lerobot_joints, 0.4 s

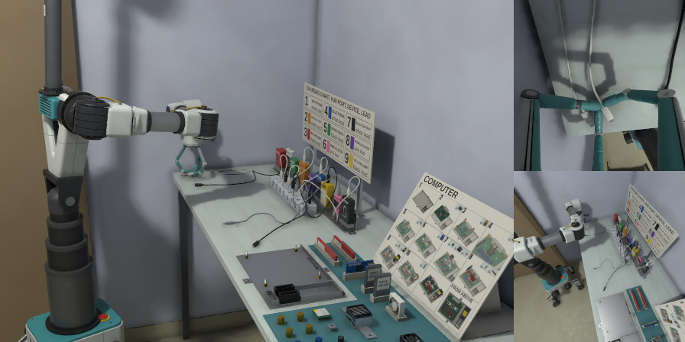R joints 86 7 -93 86 81 -85 -133, 590 118 -6, 1 0 -100, -84 -55 -1, 3, tips 0 -3 165, 11 5 167, -8 3 167. Torso joints 292. Base. Camera -624 -1906 796, 58 76 -31, 80 -60 1
{"j1.pos": 85.9, "j2.pos": 6.5, "j3.pos": -92.8, "j4.pos": 86.1, "j5.pos": 80.9, "j6.pos": -85.5, "j7.pos": -133.1, "grip.pos": 2, "thumb_x.pos": 0.0, "thumb_y.pos": -3.2, "thumb_z.pos": 165.1, "index_x.pos": 11.1, "index_y.pos": 5.3, "index_z.pos": 166.8, "middle_x.pos": -8.3, "middle_y.pos": 3.0, "middle_z.pos": 166.9, "t1.pos": 291.6, "forward.pos": 0.0, "left.pos": 0.0, "turn_left.pos": 0.0}

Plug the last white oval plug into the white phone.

{"j1.pos": 87.4, "j2.pos": 6.7, "j3.pos": -91.4, "j4.pos": 86.7, "j5.pos": 82.3, "j6.pos": -87.2, "j7.pos": -132.9, "grip.pos": 0, "thumb_x.pos": 0.0, "thumb_y.pos": -1.4, "thumb_z.pos": 164.0, "index_x.pos": 5.7, "index_y.pos": 3.1, "index_z.pos": 163.7, "middle_x.pos": -2.7, "middle_y.pos": 1.5, "middle_z.pos": 164.4, "t1.pos": 291.6, "forward.pos": 0.1, "left.pos": 0.1, "turn_left.pos": 0.0}
